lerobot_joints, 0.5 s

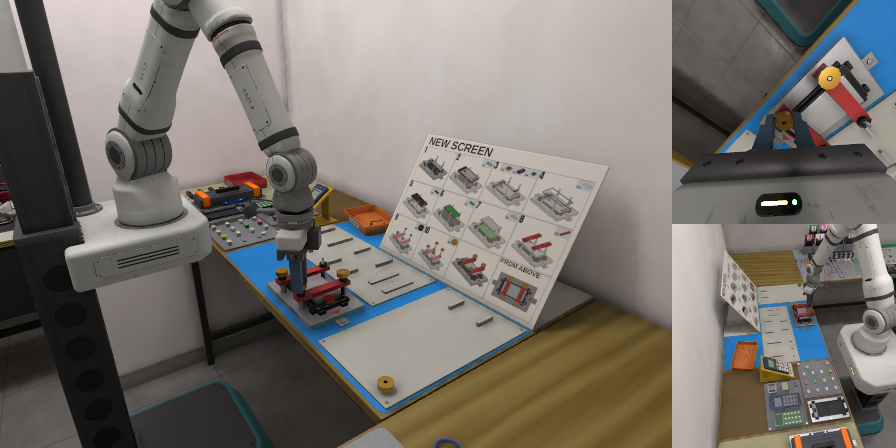R joints 65 32 122 0 26 -24, 242 -399 893, 0 0 -100, 66 75 0, 25. Torso joints 543. Base. Camera -90 -1068 1305, 49 79 -37, 84 -54 -3
{"j1.pos": 65.5, "j2.pos": 31.9, "j3.pos": 122.3, "j4.pos": 0.1, "j5.pos": 25.7, "j6.pos": -23.9, "grip.pos": 23, "t1.pos": 543.3, "forward.pos": 0.0, "left.pos": 0.0, "turn_left.pos": 0.0}

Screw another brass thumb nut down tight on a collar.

{"j1.pos": 65.6, "j2.pos": 31.9, "j3.pos": 122.2, "j4.pos": 0.5, "j5.pos": 25.5, "j6.pos": 42.0, "grip.pos": 14, "t1.pos": 543.3, "forward.pos": 0.1, "left.pos": 0.0, "turn_left.pos": 0.0}
